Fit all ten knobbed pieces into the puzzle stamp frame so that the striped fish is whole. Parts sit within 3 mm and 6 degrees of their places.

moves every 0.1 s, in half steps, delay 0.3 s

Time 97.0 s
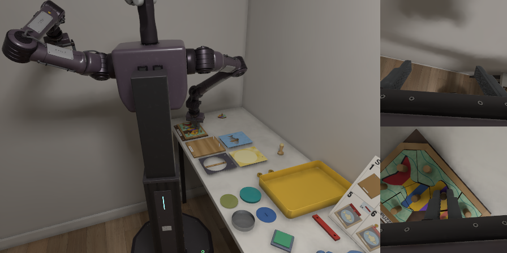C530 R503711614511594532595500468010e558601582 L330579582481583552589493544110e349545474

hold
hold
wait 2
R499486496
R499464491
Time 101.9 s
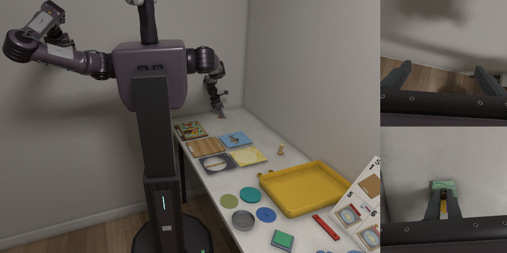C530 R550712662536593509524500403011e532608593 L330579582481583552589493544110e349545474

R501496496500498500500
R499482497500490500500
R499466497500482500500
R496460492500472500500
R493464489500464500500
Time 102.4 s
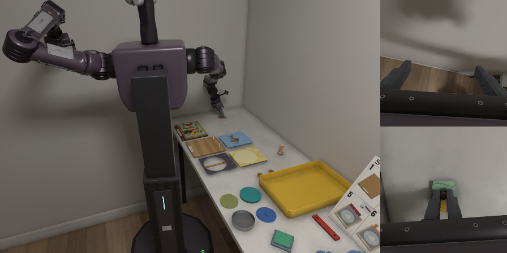C530 R549711662536593510528499404011e535606593 L330579582481583552589493544110e349545474

R489466488499462502500
R483470486499462502500
R480474485500462500500
R478478482502464501500e534472486
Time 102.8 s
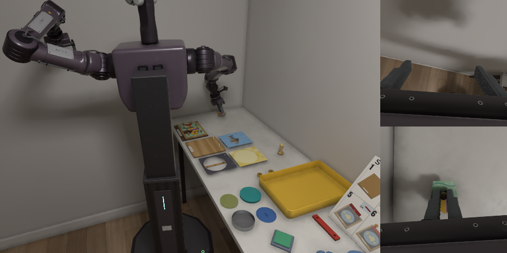C530 R548704660533593517547499412011e547601590 L330579582481583552589493544110e349545474

R475482479500464500500
R474484477500462500500
R474488477499462502500
R474492477499462502500
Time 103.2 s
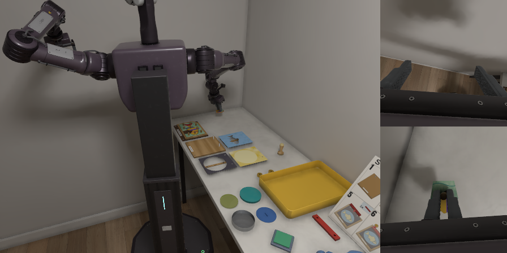C530 R543699657527593526570500429011e557594586 L330579582481583552589493544110e349545474

R472494476500462500500
R471496474500462500500
R470498476502464501500
R472498476502464501500
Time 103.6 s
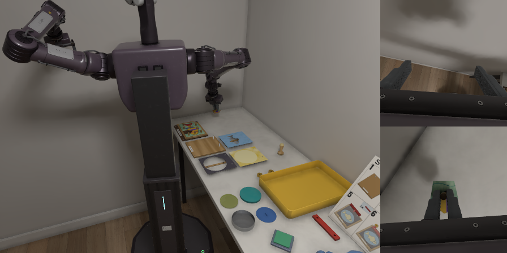C530 R536697652517593533590499456011e564590580 L330579582481583552589493544110e349545474

R473498474500462500500
R471498474499462502500
R471500474499462502500
R471500474500462500500
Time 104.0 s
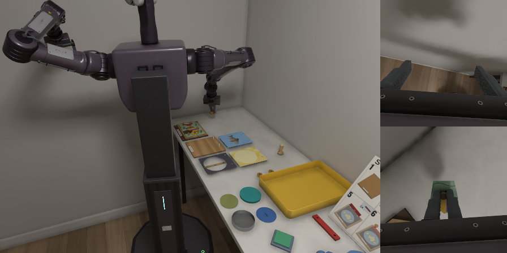C530 R531696647508593537598499479011e567588577 L330579582481583552589493544110e349545474

R471500472500462500500
R473498472500464500500e506488496
R471498474500464500500
R469498473500462500500
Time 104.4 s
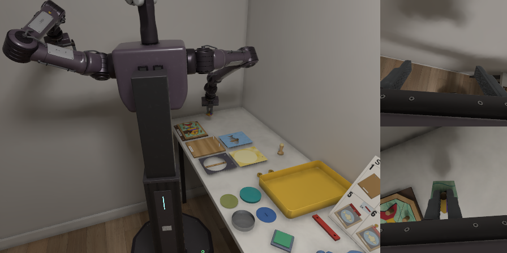C530 R524696642497593537600500509011e570587574 L330579582481583552589493544110e349545474

R471498472500462500500
R473498472499462502500
R473500472499462502500
R472500470500464500500
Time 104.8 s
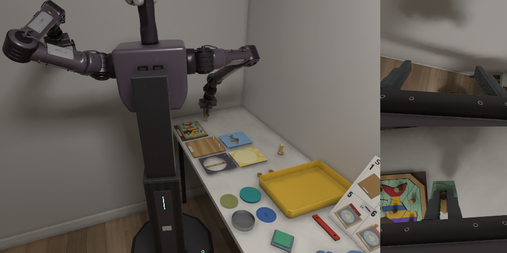C530 R517696636487593534593499537011e571585573 L330579582481583552589493544110e349545474

R472498470502464501500
R471498472502462501500
R472500470500462500500
R472500470500462500500e497510501
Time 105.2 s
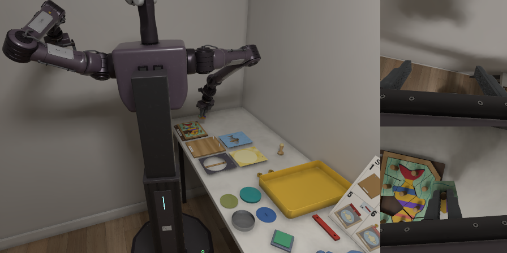C530 R511696630478593529579500562011e572585572 L330579582481583552589493544110e349545474

R473498472500464500500e497506503
R474498471500464500500
R474498471500462500500
R473500468498462499500
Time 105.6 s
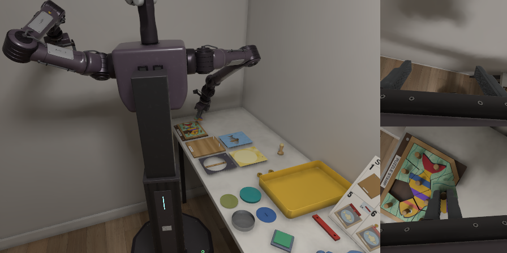C530 R504696623469593521555499584011e572585572 L330579582481583552589493544110e349545474

R472502470500462500500
R474502471500462500500
R476504471499462502500
R476506471499464502500
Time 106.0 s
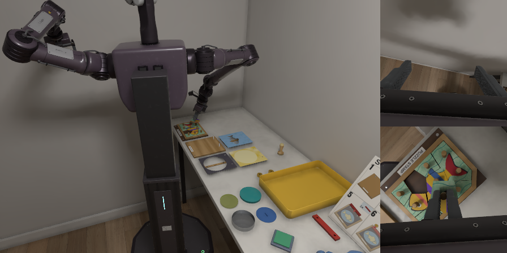C530 R498696618465593512531499595011e571585574 L330579582481583552589493544110e349545474

R476508471500464500500
R478512472500462500500
R479516474500462500500
R483520475500464500500
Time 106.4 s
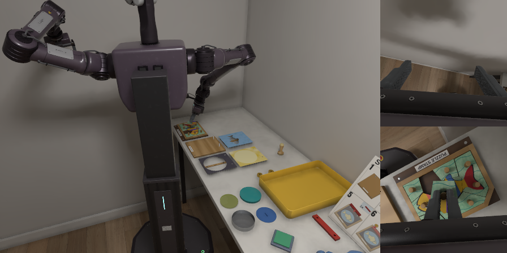C530 R492698612463593501503500600011e567585578 L330579582481583552589493544110e349545474

R488522479500468500500
R492524485500472500500
R495524490500480500500
R498522493502488501500
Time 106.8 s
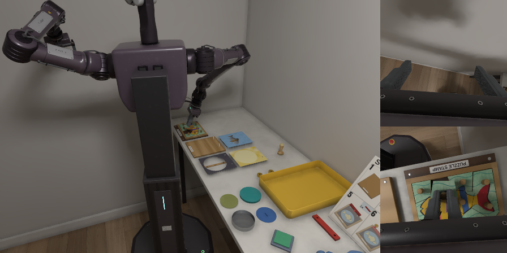C530 R488702607464593491475500597011e561586583 L330579582481583552589493544110e349545474

R501514496502494501500
hold
hold
R501498498500500500500
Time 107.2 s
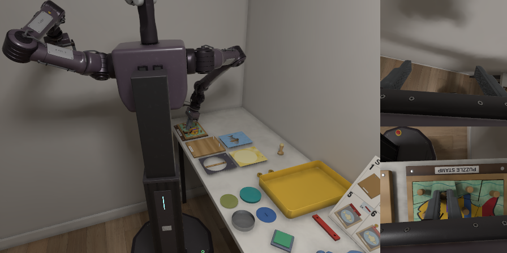C530 R486707605465593487462499592011e557589587 L330579582481583552589493544110e349545474

hold
R500502500
R500506500
R501506498
R501506498
R503508499
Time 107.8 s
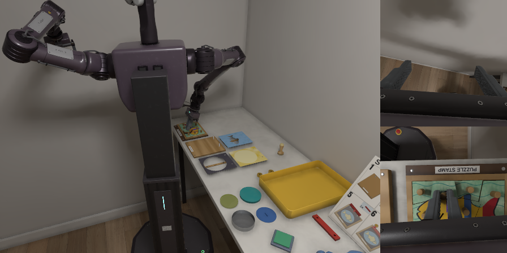C530 R486708605465593486462499592011e556589587 L330579582481583552589493544110e349545474

R503508499
R503510499
R501510498
hold
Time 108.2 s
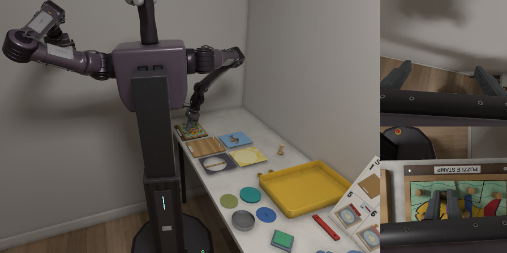C530 R486709605465593486462499592011e555590588 L330579582481583552589493544110e349545474

R501502498
hold
hold
R501502498500500500512
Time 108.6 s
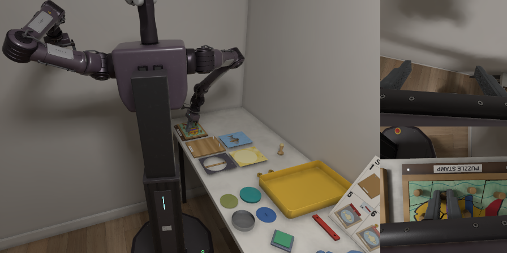C530 R486711605465593486462499592010e555591588 L330579582481583553589493544110e349545474

hold
hold
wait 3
R504486499
R508464501e508474501
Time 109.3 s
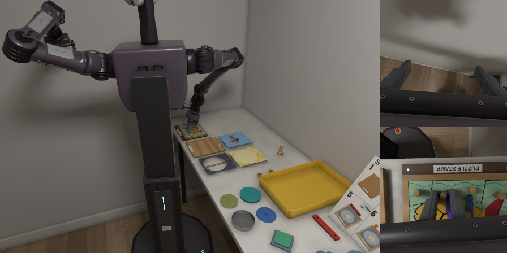C530 R486711605466593486461500592022e554592588 L330579582481583552589493544110e349545474

R513446506500500500510
R517436514
R517428520500500500525
R518424523
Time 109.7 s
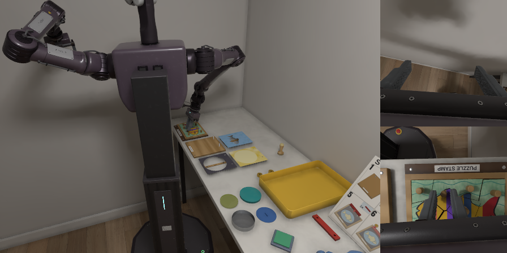C530 R487706606466593486461499592029e556589588 L330579582481583552589493544110e349545474

R520426523500498500537
R517434520
R513444517498500499517
R512454514
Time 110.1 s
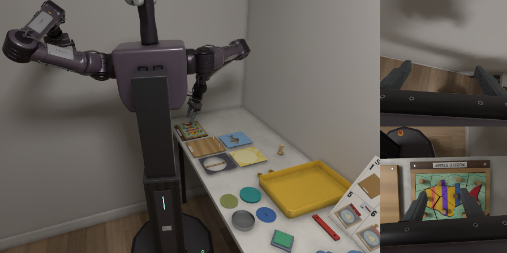C530 R491691610466593486461499592064e561580584 L330579582481583552589493544110e349545474

R508468509500500500500
R504486501
hold
hold
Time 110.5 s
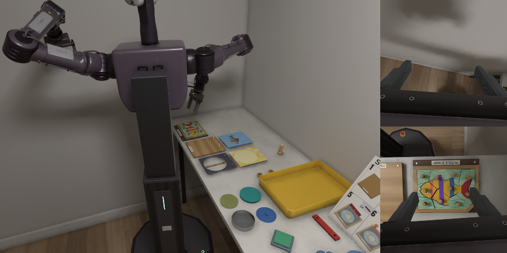C530 R494679614466593486461500592088e564573582 L330579582481583552589493544110e349545474

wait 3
R502500501
hold
R501500498
hold
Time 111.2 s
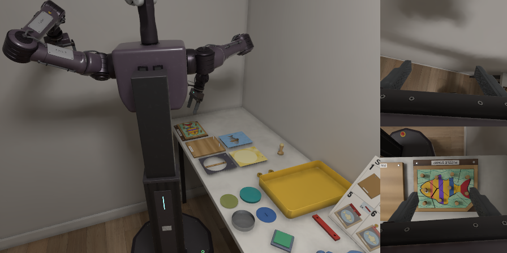C530 R494678615466593486461500592088e564573581 L330579582481583552589493544110e349545474

hold
hold
hold
hold
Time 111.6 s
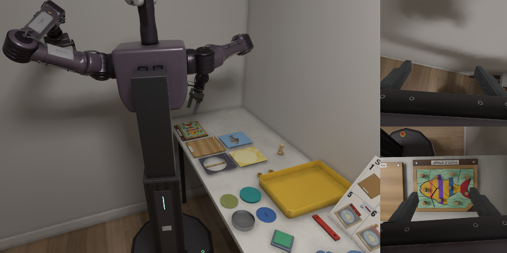C530 R494679615466593486461500592088e564573581 L330579582481583552589493544110e349545474

hold
hold
hold
hold
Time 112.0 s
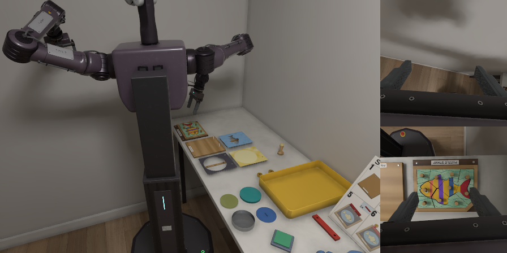C530 R494678615466593486461500592088e564573581 L330579582481583552589493544110e349545474

done
